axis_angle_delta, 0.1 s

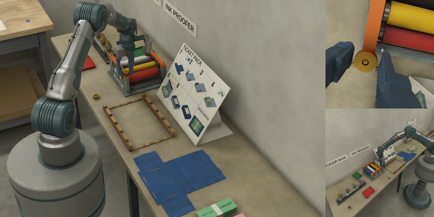R 505 471 126, 0 -1 -100, 100 -9 0, 37. Base. Camera -158 -1248 1324, 35 71 -61, 90 -45 -1

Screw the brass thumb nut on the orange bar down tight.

position: -0.3 0.9 -0.1; rotation: 0.00 0.00 1.00 28.0
base: 0.0 0.0 0.0
